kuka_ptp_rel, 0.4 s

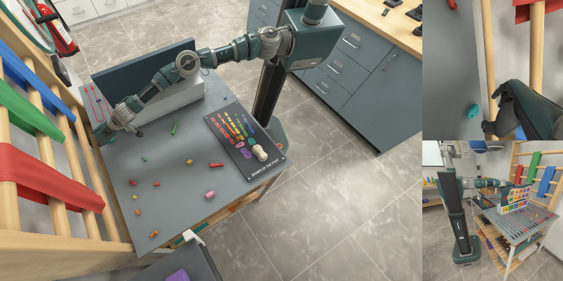R joints 80 85 -118 28 86 -29 -7, 232 -939 870, -46 -46 -76, 73 -68 -3, 34, tips 15 13 124, 15 80 126, 6 44 74, -10 40 66, -22 39 60. Torso joints 639. Base. Camera 781 -508 1692, -48 6 -88, 16 99 -2

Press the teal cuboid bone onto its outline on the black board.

PTP_REL {A1 -6.05, A2 1.52, A3 -4.67, A4 4.57, A5 -14.45, A6 7.21, A7 20.58}
GRIP(34.1)
